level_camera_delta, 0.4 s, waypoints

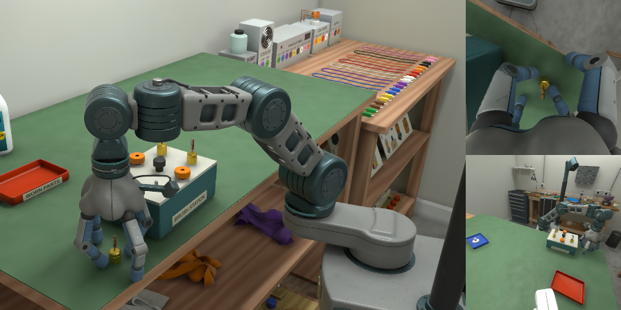R -173 578 781, 0 100 0, -76 0 -65, 33, tips 0 -27 158, 66 0 158, 0 25 157, -66 0 158. Base. Camera 1653, 2 44 90, 100 -5 0

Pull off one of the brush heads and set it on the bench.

R497463498500500500504t500499500i485500500m500503501r517500500 B500500500
